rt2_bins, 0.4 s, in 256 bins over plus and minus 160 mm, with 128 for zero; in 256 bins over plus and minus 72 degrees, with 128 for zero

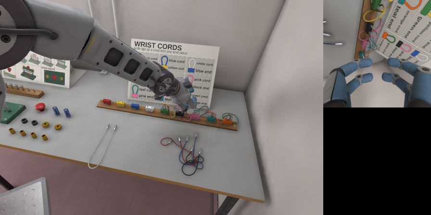R 996 182 158, 71 19 -67, 22 85 47, 29, tips 18 -17 131, 18 28 130, -18 17 131, -18 -17 130. Camera 601 -259 622, 38 63 -67, 87 -49 3

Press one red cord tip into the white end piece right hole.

0 114 113 121 96 147 165 204 128 128 128 128 125 128 128 128 128 128 128 128
